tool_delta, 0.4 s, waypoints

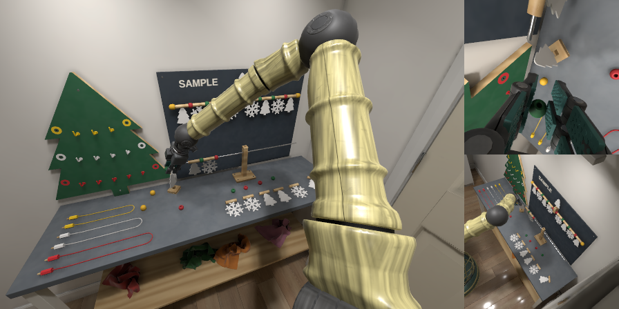R -271 462 664, -47 82 32, 30 49 -82, 22. Base. Head -41 31. Camera 653, 0 51 86, 100 0 0

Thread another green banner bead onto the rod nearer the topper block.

R540469506510478497497 B500500500 E500500
